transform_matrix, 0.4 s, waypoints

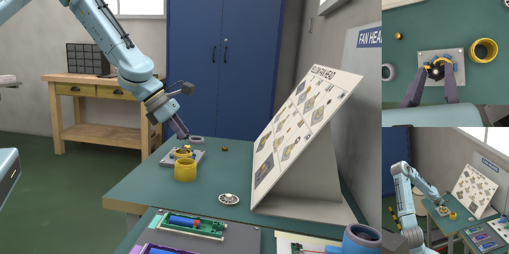R 582 96 82, 55 -28 -78, -45 -89 0, 34. Base. Camera 378 -584 298, 31 91 -27, 95 -31 3
matrix: 0.700 -0.450 0.555 0.582 -0.355 -0.893 -0.276 0.096 0.620 -0.004 -0.785 0.082; gripper: 0.034
base: 0.000 0.000 0.000

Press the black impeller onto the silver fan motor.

matrix: 0.700 -0.450 0.554 0.582 -0.355 -0.893 -0.276 0.094 0.619 -0.003 -0.785 0.070; gripper: 0.022
